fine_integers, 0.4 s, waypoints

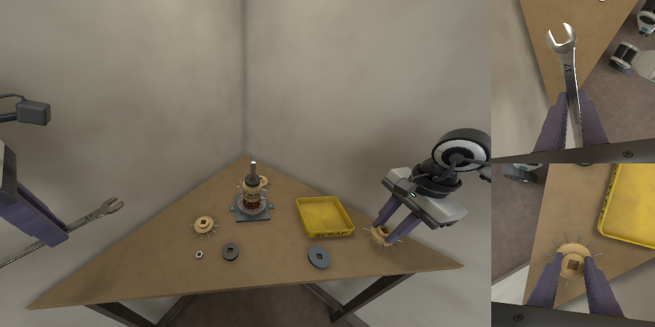R 352 -408 73, 0 1 -100, 100 5 0, 32. L 359 290 222, 0 0 -100, -80 -60 0, 17. Base. Camera 154 -12 507, 77 -11 -64, -14 -99 0
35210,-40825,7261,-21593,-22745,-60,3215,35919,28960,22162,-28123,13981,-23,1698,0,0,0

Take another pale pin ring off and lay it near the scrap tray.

34373,-42529,2683,-21629,-22772,-6,2169,35931,28970,22192,-28115,13978,-17,0,1,-2,-1
